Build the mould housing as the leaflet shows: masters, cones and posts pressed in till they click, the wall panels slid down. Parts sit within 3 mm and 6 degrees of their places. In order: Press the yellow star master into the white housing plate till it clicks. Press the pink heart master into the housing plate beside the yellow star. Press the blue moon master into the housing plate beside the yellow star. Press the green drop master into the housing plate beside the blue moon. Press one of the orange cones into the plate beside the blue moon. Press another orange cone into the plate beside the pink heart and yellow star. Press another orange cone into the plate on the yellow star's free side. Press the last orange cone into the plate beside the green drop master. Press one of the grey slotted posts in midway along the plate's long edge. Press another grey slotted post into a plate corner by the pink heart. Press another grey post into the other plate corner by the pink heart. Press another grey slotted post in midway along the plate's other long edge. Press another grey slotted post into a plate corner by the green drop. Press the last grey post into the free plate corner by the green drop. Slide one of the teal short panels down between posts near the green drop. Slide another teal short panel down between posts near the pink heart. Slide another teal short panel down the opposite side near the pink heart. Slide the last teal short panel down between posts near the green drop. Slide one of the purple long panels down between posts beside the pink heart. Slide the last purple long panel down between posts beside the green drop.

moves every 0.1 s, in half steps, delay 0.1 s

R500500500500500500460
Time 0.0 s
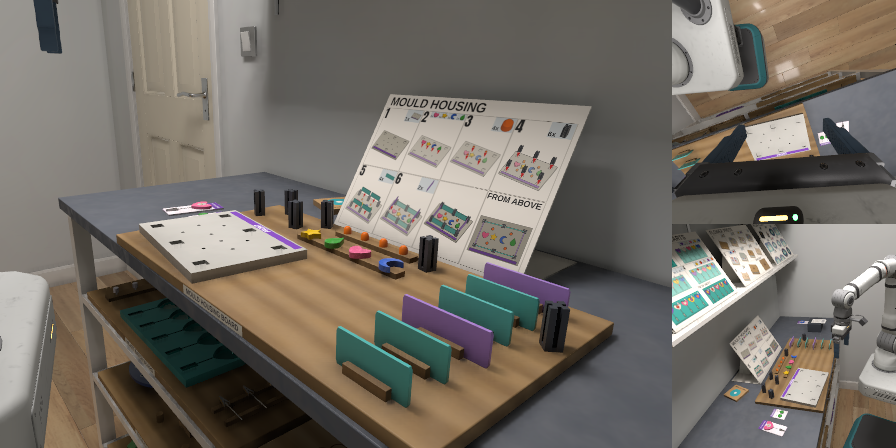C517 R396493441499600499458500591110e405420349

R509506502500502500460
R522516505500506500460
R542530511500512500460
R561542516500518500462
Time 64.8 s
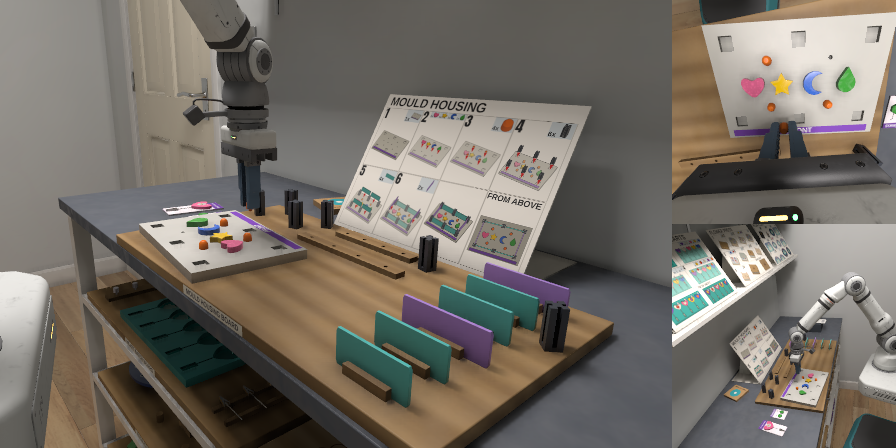C517 R461554454500600499441500581012e430436388

R405506508
R420514509500502500500
R436522507500502500500
R458530504
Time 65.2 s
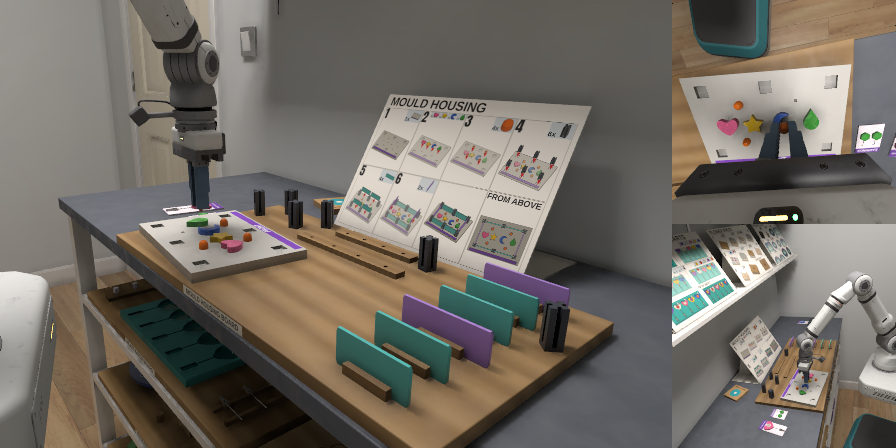C517 R441556456500600499443500582012e421434389

R476532504
R490526502
R498518500
R500510500
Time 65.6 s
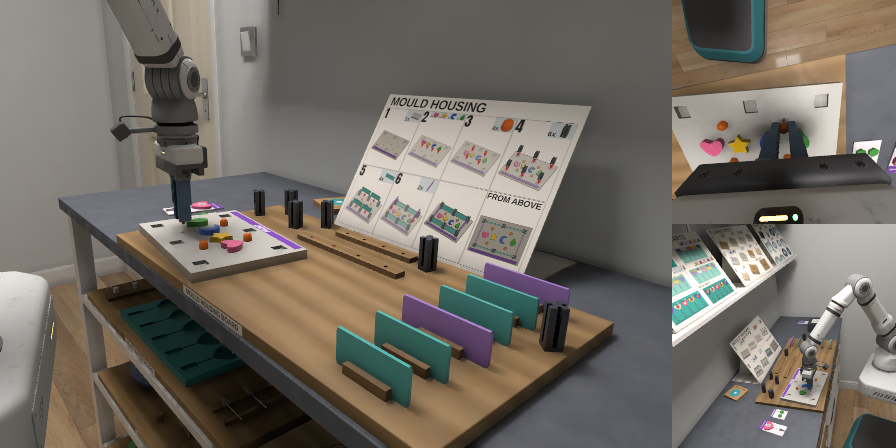C517 R434562457500600499443501582012e419436393

hold
hold
hold
R500504498
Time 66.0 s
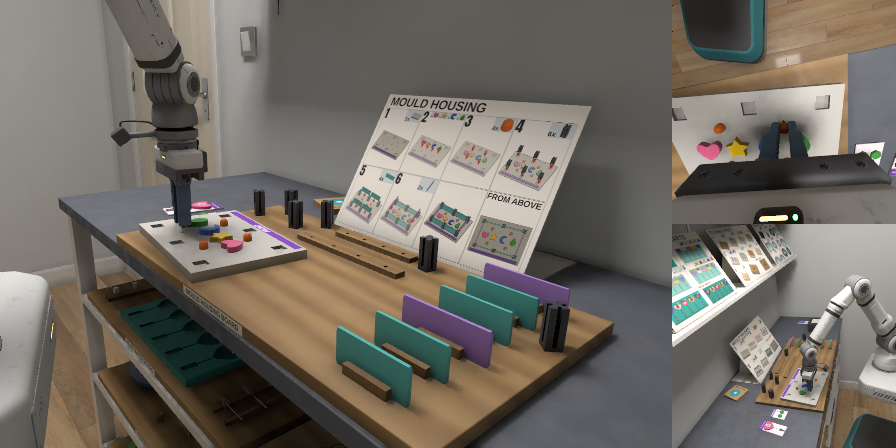C517 R434563457500600499443500582012e419437394

R500510498
R500512498
R500512500
R500512500
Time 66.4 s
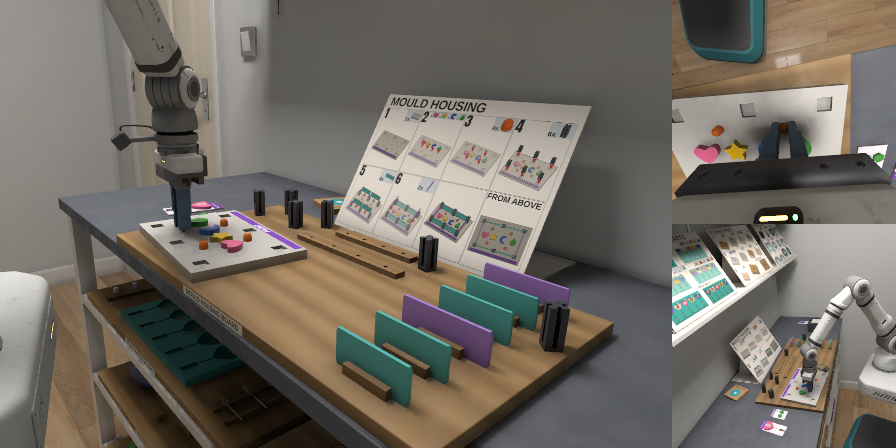C517 R434565456500600499443500582012e419437394

R500516500
R500522500
R500520500
R500522500
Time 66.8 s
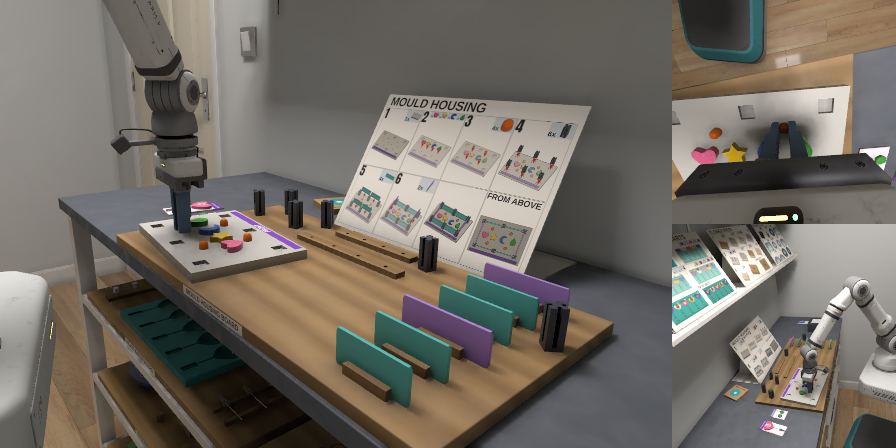C517 R434566456500600500443500582012e420438395

hold
R500514500
R500504500
R500502500
hold
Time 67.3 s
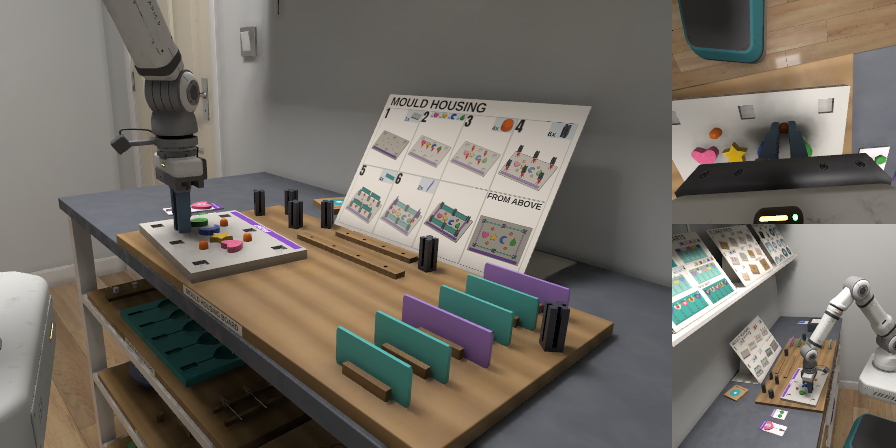C517 R434566456500600499443500582012e419438395

hold
R500502500500500500510
hold
hold
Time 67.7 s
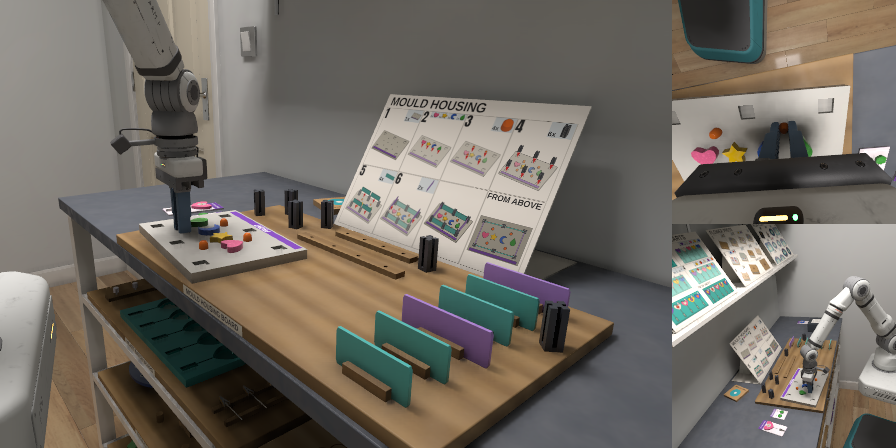C517 R434566456500600499443500582017e419438395

hold
R500490500
R500472500
R509450504500498500512
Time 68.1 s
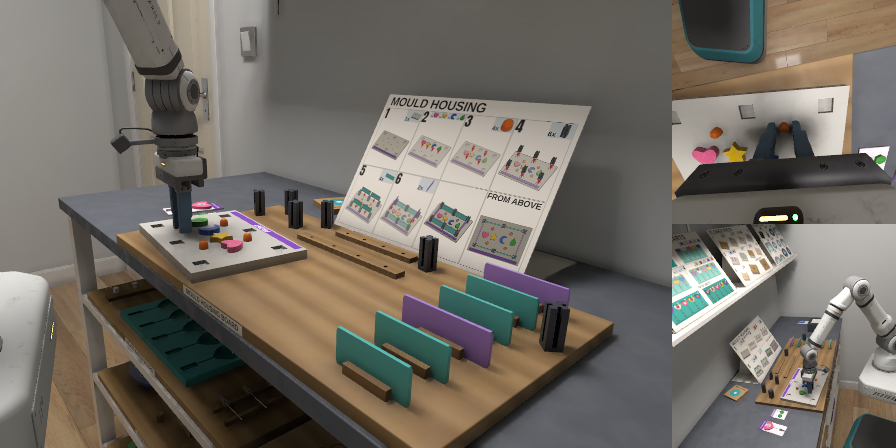C517 R434565456500600499443500582022e419438395

R523432511500494500500
R551436523500488500500
R581452538500482500500
R602474550500478500500
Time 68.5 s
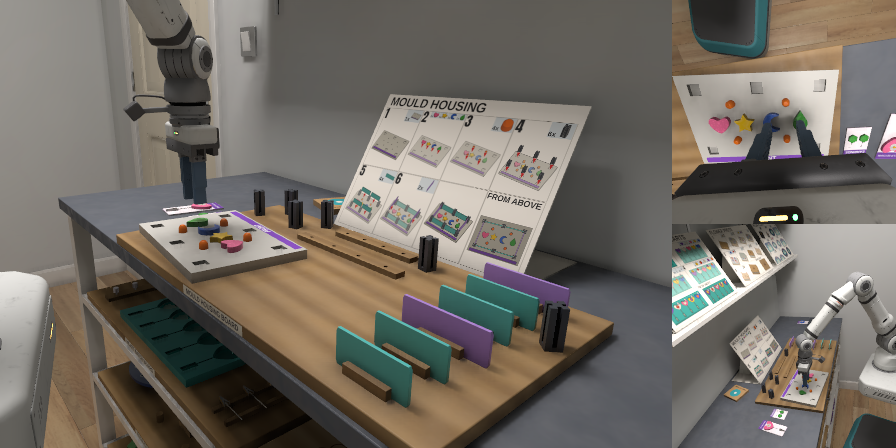C517 R442552460500600500438500578034e420434390

R609490554500478500500
R605498551500478500500
R597502547500480498500
R586504543500484498500
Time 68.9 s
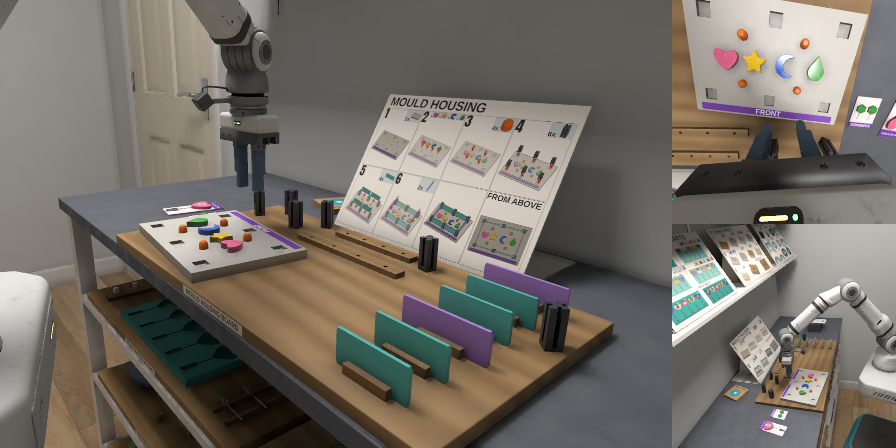C517 R465550471499600500426499567034e431441397

R575504538500488498500
R560508529500490500500
R544516520500492500500
R528520512
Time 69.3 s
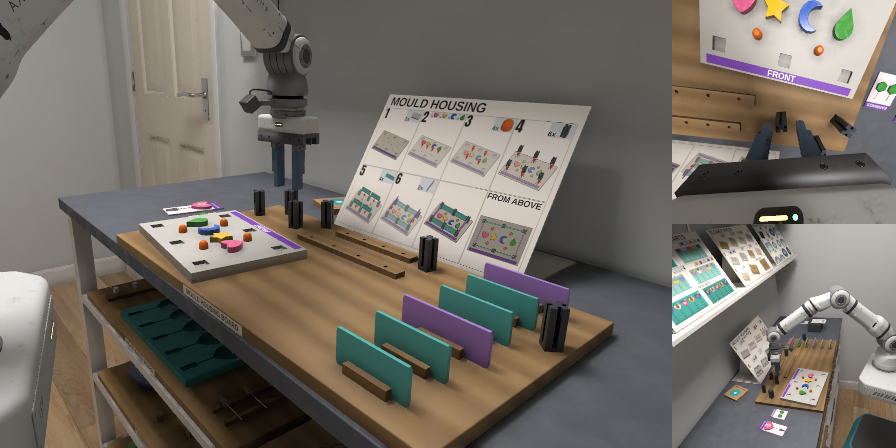C517 R479552478499600499420500560034e440451404

R512518505
R502512501
hold
hold
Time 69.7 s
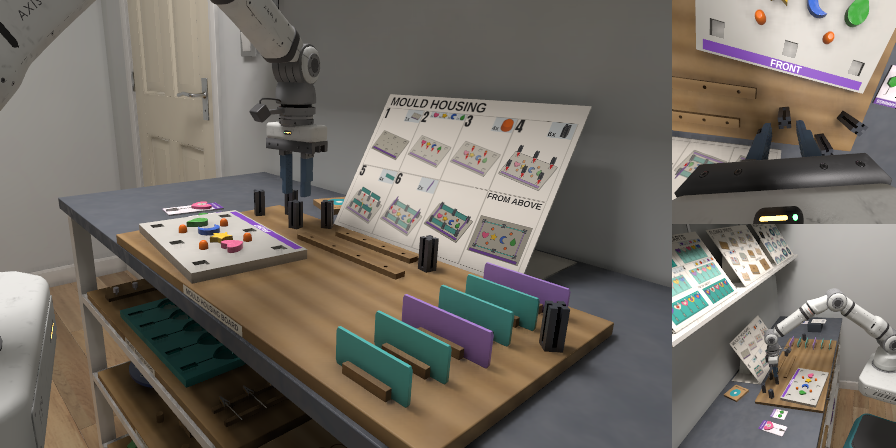C517 R482555479499600499419500559034e442454406

hold
R498510500502500500496
R498522499
R498528499
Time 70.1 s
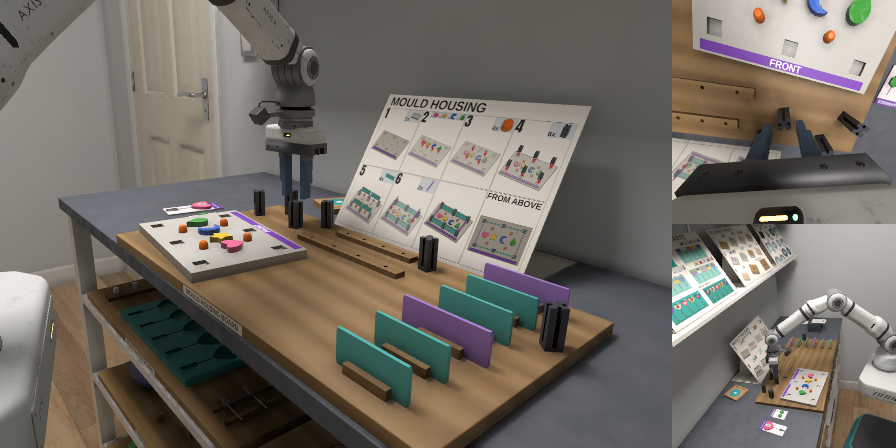C517 R482557479499600500420500559034e442454406

R500526500
R500522500
R500516498
R500508500
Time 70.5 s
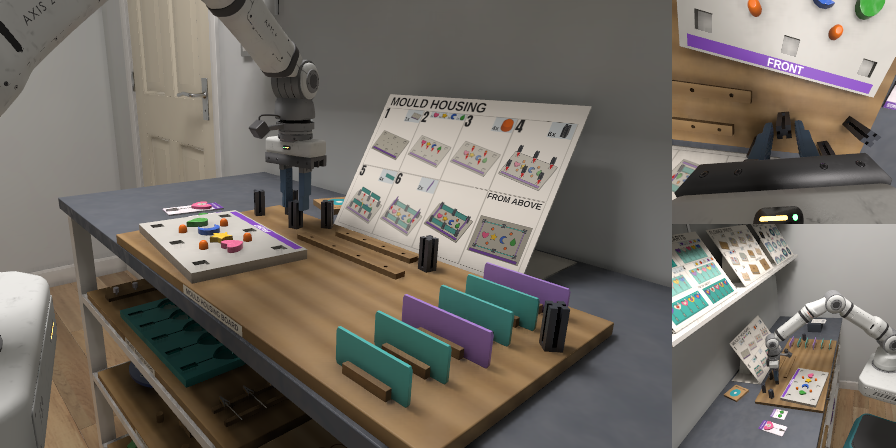C517 R482562479499600500420500559030e443456407

R500504500
hold
hold
R500500500500500500470
hold
